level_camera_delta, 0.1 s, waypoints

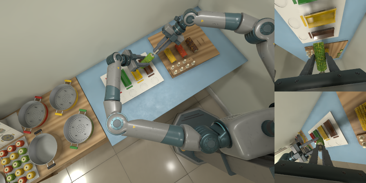R 62 839 480, -63 70 -32, 77 56 -29, 14. L -7 904 447, 64 71 31, -44 0 90, 45. Base. Camera 1086, -7 96 26, 100 7 0

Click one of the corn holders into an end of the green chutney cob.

R487514494501501500486 L500499500500501500488 B500500500
